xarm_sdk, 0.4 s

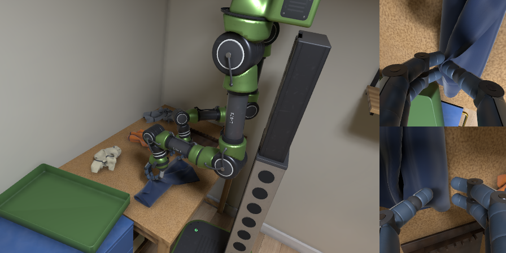R 328 -38 98, 30 -4 -95, 95 -13 30, 22, tips 0 -21 145, 12 18 146, -12 18 146. L 358 167 101, 29 -4 -95, -95 13 -30, 0, tips 0 7 146, 12 -6 147, -12 -7 147. Base. Camera -36 956 939, 25 -81 -52, -92 -37 13
right.set_servo_cartesian([328.3, -37.6, 98.2, 162.6, 0.1, 82.3])
right.set_gripper_position(151)
right.move_thumb(0.0, -21.1, 145.1)
right.move_index(11.5, 18.4, 146.3)
right.move_middle(-11.5, 18.3, 146.3)
left.set_servo_cartesian([358.5, 166.9, 101.4, -162.7, 0.1, -97.8])
left.set_gripper_position(0)
left.move_thumb(0.0, 7.2, 145.6)
left.move_index(11.5, -6.3, 146.6)
left.move_middle(-11.5, -6.9, 147.0)
base.move(0.0, 0.0, 0.0)

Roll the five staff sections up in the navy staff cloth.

right.set_servo_cartesian([273.3, -30.8, 113.2, 159.5, -0.1, 82.3])
right.set_gripper_position(220)
right.move_thumb(0.0, -25.9, 145.3)
right.move_index(11.5, 24.8, 146.3)
right.move_middle(-11.5, 24.5, 146.3)
left.set_servo_cartesian([300.4, 175.2, 115.2, -158.9, -0.1, -97.7])
left.move_thumb(0.0, -15.2, 133.2)
left.move_index(11.5, 10.3, 138.8)
left.move_middle(-11.5, 9.9, 139.0)
base.move(-0.1, 0.0, 0.0)
